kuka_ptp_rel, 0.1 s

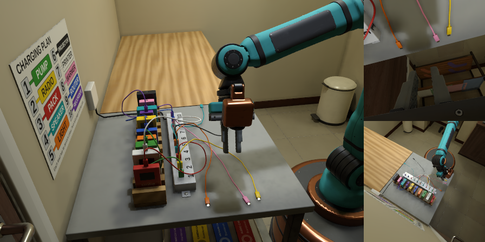R joints -9 -5 110 33 69 -88, 604 204 946, 5 52 -85, -100 6 -3, 22. Base. Camera 774 773 1399, -6 -85 -53, -99 10 -4

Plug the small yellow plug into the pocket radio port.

PTP_REL {A1 1.23, A2 -0.45, A3 3.62, A4 5.40, A5 0.13, A6 -4.95}
